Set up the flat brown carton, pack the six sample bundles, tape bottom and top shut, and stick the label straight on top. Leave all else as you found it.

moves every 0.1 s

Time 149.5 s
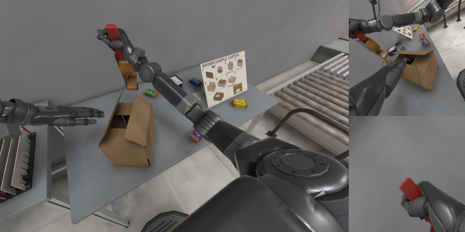C547 R430542391401490500506442581000t531560609i520544615m506531576r491526575l476527573e533597330 L420595319503600499437501422029t555396574i527357597m505347602r482355597l461379588e378575234 E468546

R502509537484500499500 L530515512512510488500
R502511536484500500500 L529515512513510488500
R502513537484500500500 L529516512513510488500
R501513535485500499500 L529516513513510488500
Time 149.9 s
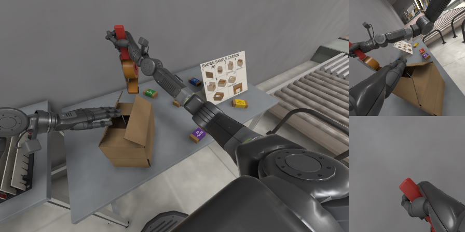C547 R430548407401489502506463593000t531560609i520544615m506531576r491526575l476527573e532590334 L432602325521596516429526435029t555396574i527357597m505347602r482355597l461379588e383586234 E468546

R502508522491501499500 L529516513512510488500
R502502508 L527518512511509488500
L519523508509507492500
L511528504506504496500
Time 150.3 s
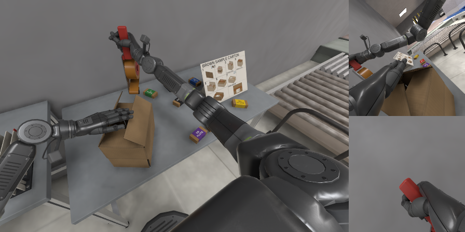C547 R431550411401489503506468595000t531560609i520544615m506531576r491526575l476527573e532586336 L442609330536590525427544448029t555396574i527357597m505347602r482355597l461379588e391598235 E468546

R500498497500500498500 L503530501502502498500
L498530499
L495532498499500501500t499500500
L494534498499500502500t499500501
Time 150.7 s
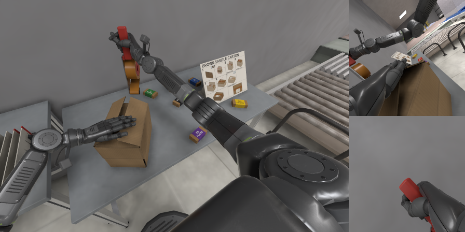C547 R431550411401490503506468595000t531560609i520544615m506531576r491526575l476527573e531587336 L442623331538589526427546450029t555396573i527357597m505347602r482355597l460379587e394603234 E468546

L495535498t500500501e505508496
L495532498499500501500t501501501l500499498
L497522497
L499511498t499501502l499499499
